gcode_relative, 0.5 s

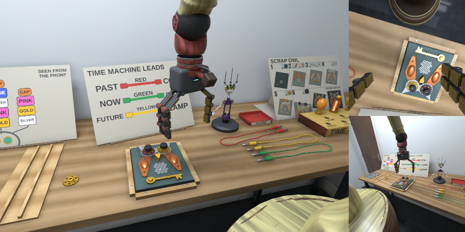R 479 -101 162, 0 0 -100, 0 100 0, 132. Base. Camera 63 215 463, 75 -49 -45, -54 -84 1

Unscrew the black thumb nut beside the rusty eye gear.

G91 G1 X12.1 Y6.1 Z-0.9 A0.0 B0.1 C-17.2 S92.0
